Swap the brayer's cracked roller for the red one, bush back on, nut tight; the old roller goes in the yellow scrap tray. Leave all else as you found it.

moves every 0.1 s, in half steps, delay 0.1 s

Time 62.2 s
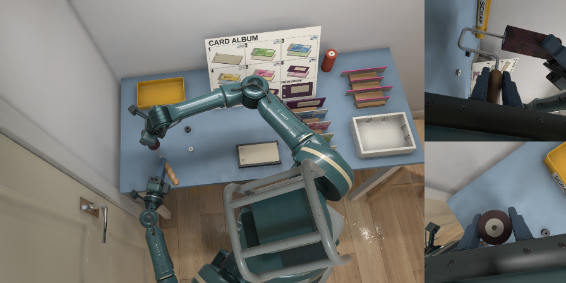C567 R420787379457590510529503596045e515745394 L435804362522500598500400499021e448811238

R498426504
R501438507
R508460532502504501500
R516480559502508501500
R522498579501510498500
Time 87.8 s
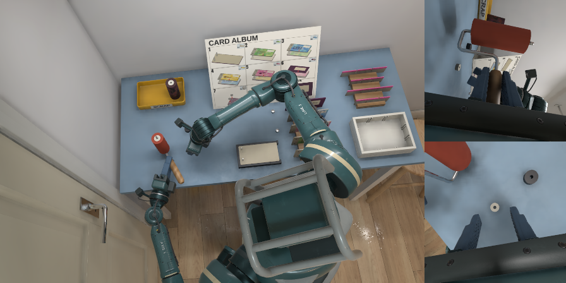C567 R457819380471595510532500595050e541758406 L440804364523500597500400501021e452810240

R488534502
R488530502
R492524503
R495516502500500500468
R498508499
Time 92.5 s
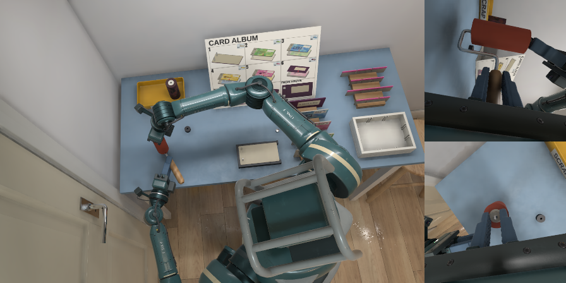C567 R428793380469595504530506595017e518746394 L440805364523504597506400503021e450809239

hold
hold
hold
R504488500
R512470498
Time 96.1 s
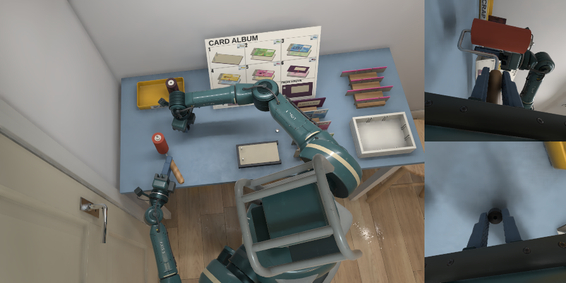C567 R451821402500600500530500595024e525757398 L440805364523504597506400503021e450809239

R482398481498496499500
R475402472496496498500
R464410463496496500500
R454420456497496501500
R447440446497496501500
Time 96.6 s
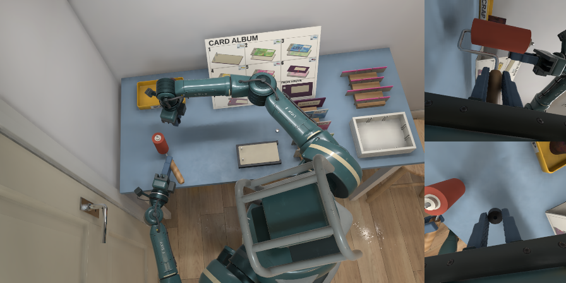C567 R445794396499600496527504596024e520744396 L440805364523504597506400503021e450809239

R442460442497496501500
R446482448
R459500458499498502500
R476510474
R487514490
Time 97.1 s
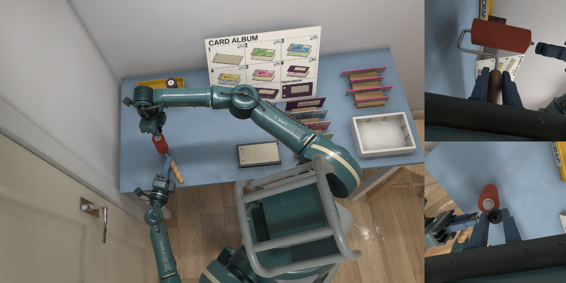C567 R431785382499600494524506597024e506739382 L440805364523504597506400503021e450809239

hold
hold
hold
R501506498502500501500
R502514496
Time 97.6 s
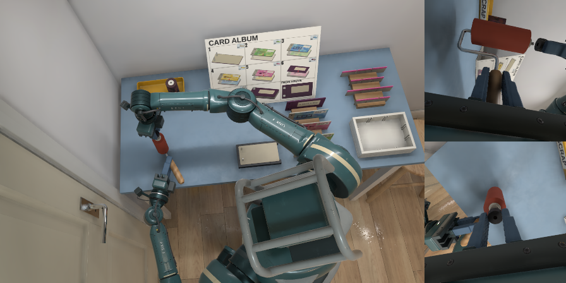C567 R429787381499600494524506597024e504740380 L440805364523504597506400503021e450809239

R502516496502500501500
R500512500503506499500
R500506500501544498500
R500502500499586497500
R500502500499604497500
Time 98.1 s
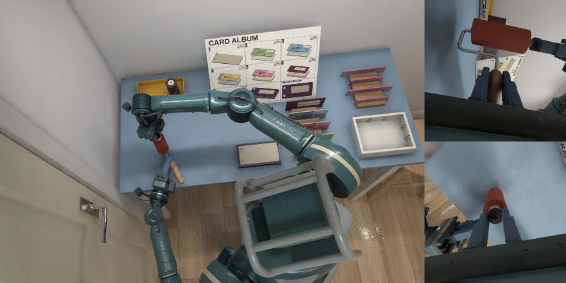C567 R429790380498600496537505593024e505741381 L440805364523504597506400502021e450809239

R500500500500606496500
R500500500500606496500
R500500500499606497500
R500502500499606497500
R500502500499606497500
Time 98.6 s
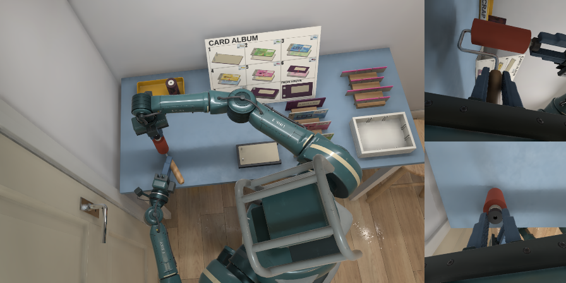C567 R429790380499600496598502517024e504741381 L440805364523504597506400503021e450809239

R501500498499606497500
R500500500499608497500
R498500499499606497500
R498500499499606497500
R498500499499606497500
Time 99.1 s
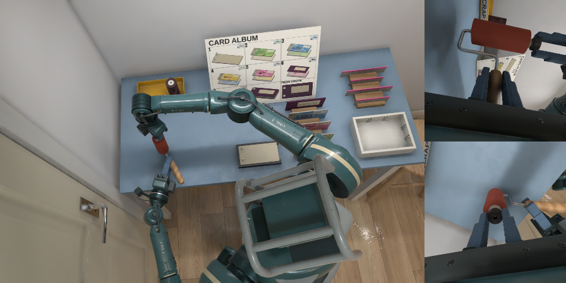C567 R429790380499600495566497425024e504741380 L440805364523504597506400503021e450809239

R500502500501608498500
R500502500501606498500
R500502500501608498500
R500502500499606497500
R500500500500606496500
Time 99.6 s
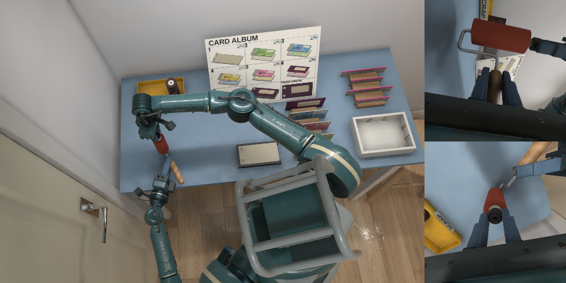C567 R429790380498600495470495405024e505741381 L440805364523504597506400502021e450809239

R500500500500606496500
R500500500500608496500
R500502500499608497500
R500502500499606497500
R500500500499606497500
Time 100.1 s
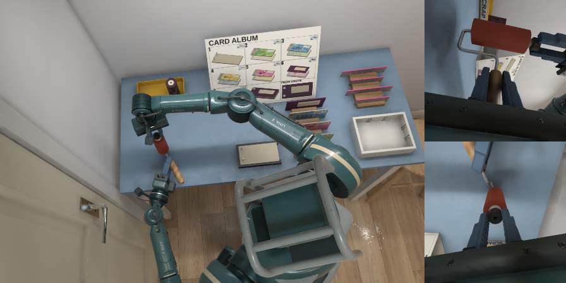C567 R429790380498600496403497476024e505741381 L440805364523504597506400503021e450809239

R500500500499606497500
R500500500499608497500
R500500500499606497500
R500500500499606497500
R498502499499598497500
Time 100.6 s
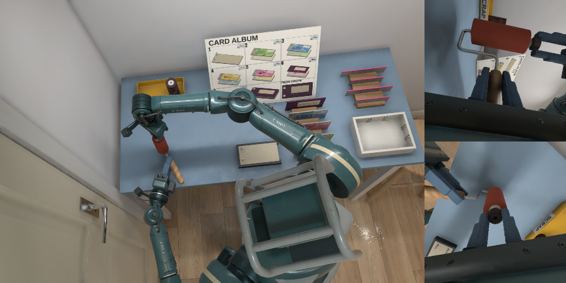C567 R429790380499600496429502571024e505741381 L440805364523504597506400503021e450809239

R498502499500562500500
hold
hold
hold
R500500500500500500510
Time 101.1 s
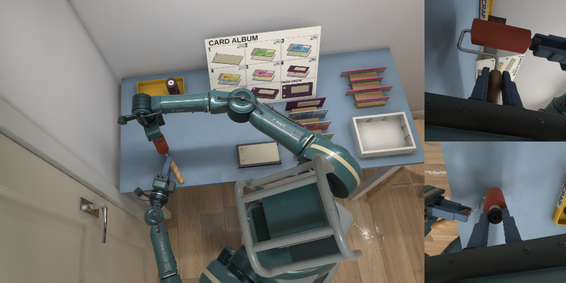C567 R429790380499600495469504595024e505741381 L440805364523504597506400502021e450809239

hold
hold
hold
R500500500502476501500
R500500500503432503500
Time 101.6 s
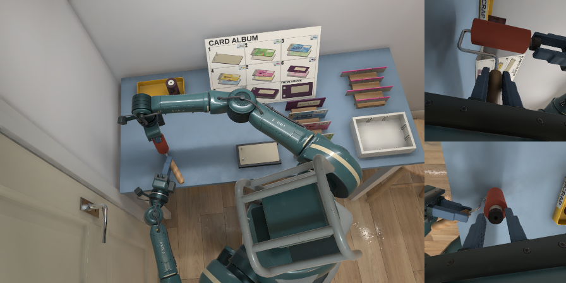C567 R429790380499600495467504594034e504741381 L440805364523504597506400503021e450809239

R500500500502404505500
R499498502501396503500
R500500500501394503500
R501500498501394503500
R502500501501394503500
